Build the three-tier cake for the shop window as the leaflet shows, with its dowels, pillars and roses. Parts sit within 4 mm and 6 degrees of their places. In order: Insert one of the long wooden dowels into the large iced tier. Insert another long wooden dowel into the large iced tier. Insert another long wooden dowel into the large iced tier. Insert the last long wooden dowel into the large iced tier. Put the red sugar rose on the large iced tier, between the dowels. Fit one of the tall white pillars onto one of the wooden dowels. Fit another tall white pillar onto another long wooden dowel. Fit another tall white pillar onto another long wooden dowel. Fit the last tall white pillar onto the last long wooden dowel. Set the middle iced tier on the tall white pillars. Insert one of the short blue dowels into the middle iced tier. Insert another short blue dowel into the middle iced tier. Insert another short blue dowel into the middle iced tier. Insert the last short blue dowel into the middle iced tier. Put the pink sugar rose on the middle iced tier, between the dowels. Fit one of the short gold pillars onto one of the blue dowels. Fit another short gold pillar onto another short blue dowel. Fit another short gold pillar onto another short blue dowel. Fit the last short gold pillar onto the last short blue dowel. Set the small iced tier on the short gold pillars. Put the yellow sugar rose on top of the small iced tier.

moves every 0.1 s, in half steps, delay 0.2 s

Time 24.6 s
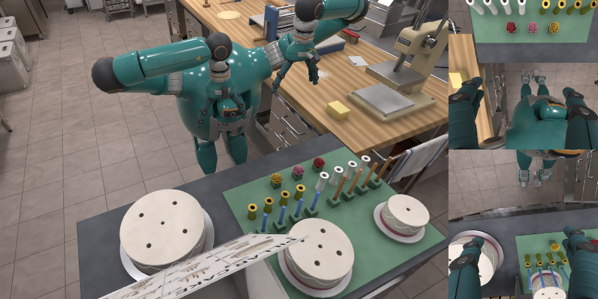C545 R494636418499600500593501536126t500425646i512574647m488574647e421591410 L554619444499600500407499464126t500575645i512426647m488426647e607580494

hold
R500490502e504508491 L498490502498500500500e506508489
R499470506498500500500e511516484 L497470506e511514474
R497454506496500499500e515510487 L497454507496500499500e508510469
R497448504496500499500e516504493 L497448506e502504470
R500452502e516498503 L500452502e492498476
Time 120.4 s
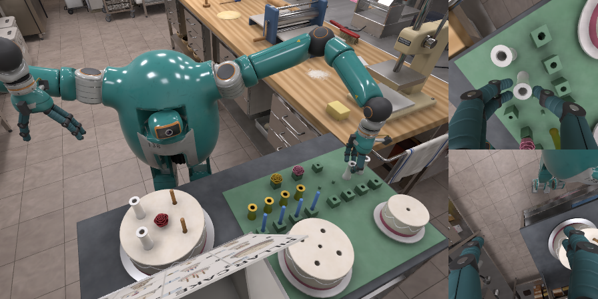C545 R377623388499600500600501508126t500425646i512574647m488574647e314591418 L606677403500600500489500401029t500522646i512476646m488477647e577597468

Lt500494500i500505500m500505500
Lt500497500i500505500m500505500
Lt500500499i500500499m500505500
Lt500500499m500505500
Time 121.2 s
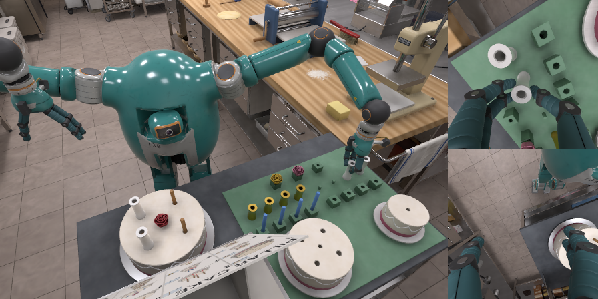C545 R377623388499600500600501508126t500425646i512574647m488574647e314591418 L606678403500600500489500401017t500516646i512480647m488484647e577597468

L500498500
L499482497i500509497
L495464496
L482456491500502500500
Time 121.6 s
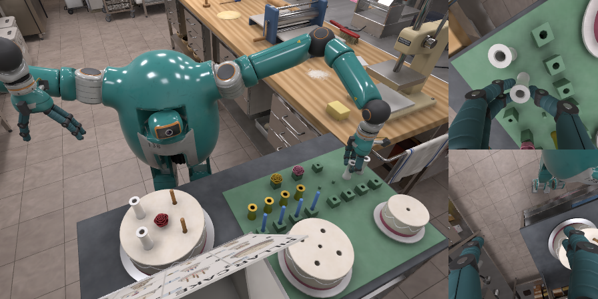C545 R377623387499600500600501508126t500425646i512574647m488574647e314591418 L606676403500600500489500401017t500515646i512480647m488483647e576597468

L462456483500504500500
L438458471500506500500
L420462462500508500500
L411466458499510502500
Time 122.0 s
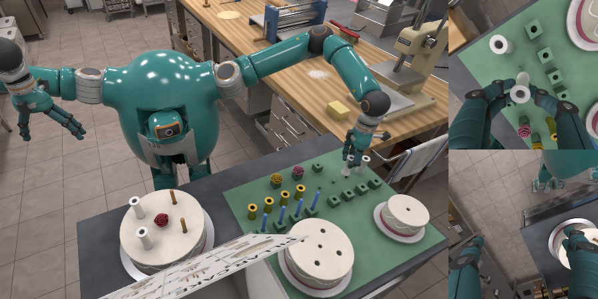C545 R377623388499600500600501508126t500425646i512574647m488574647e314591418 L598667399500600500486500401017t500516646i512480647m488483647e576595470

L411468458499510502500
L409468457500510500500
L409470457500512500500
L410470456501512503500
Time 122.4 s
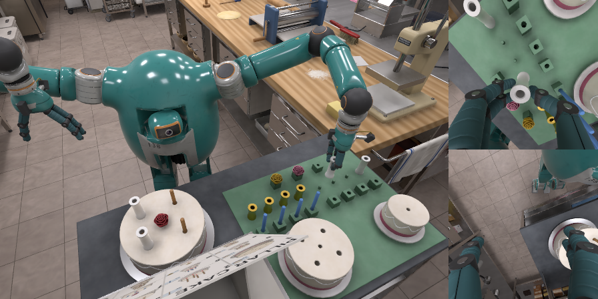C545 R377623388499600500600501508126t500425646i512574647m488574647e314591418 L578659390501600500478500402017t500516646i512480647m488483647e577596465

L410470456501512503500
L409472457499514502500
L409472457499514502500e497504436
L409474457500514500500e493500426
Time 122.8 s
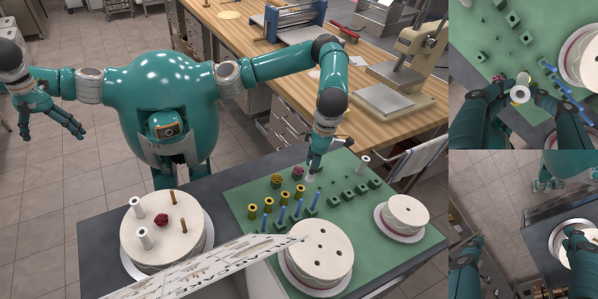C545 R377623387499600500600501508126t500425646i512574647m488574647e314591418 L560653382500600500470500405017t500516646i512480647m488483647e578598456

L407472457500514500500e487498419
L409476457499514502500
L410474456499514502500i500510497
L409472457500512500500
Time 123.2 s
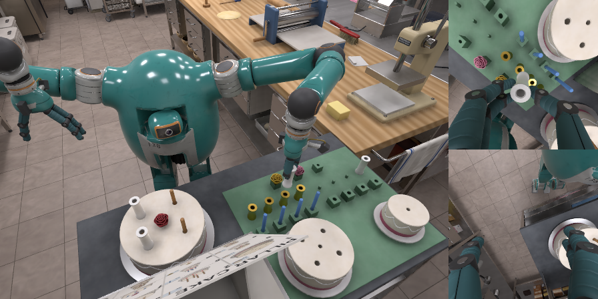C545 R377623387499600501600501508126t500425646i512574647m488574647e314591418 L538647372500600500459500409016t500516646i512480647m488485647e575598435

L407476457500512500500
L407476457499514502500
L407476457499514502500
L409476457500512500500e440486424
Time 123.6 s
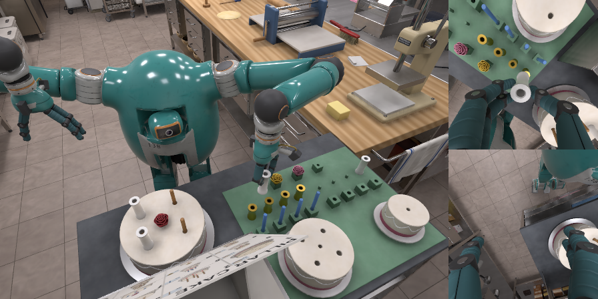C545 R377623388499600500600501508126t500425646i512574647m488574647e314591418 L520642363500600500451500413016t500516646i512480647m488485647e569598421

L407476457500512500500e434484428
L407478457500512500500e430486433
L407482457500512500500
L407480457497510501500
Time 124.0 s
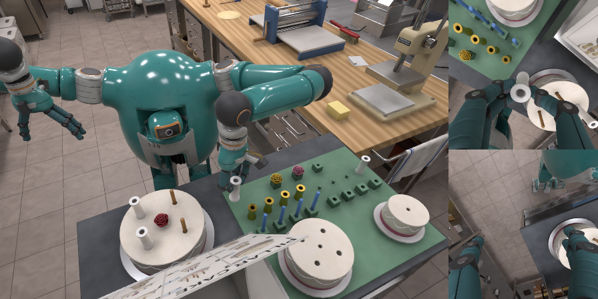C545 R377623388499600500600501508126t500425646i512574647m488574647e314591418 L500636354500600501443500418016t500516646i512480647m488485647e556595404

L407480457497510501500
L415486460498508499500i500511496
L423494465498506499500m500505498
L445506476499504502500t500490496i500512496m500506498
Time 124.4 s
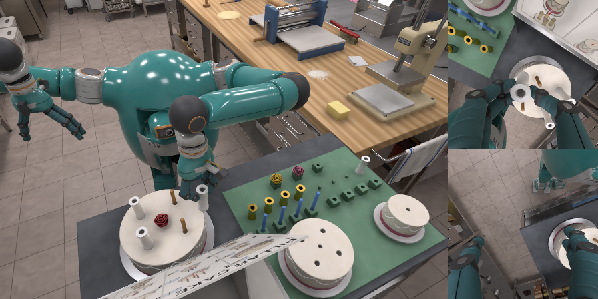C545 R377623388499600500600501508126t500425646i512574647m488574647e314591418 L477632343500600500436500423016t500516646i512480647m488485647e533593388

L469516486499502502500
L488512493m500506498
hold
L500500500
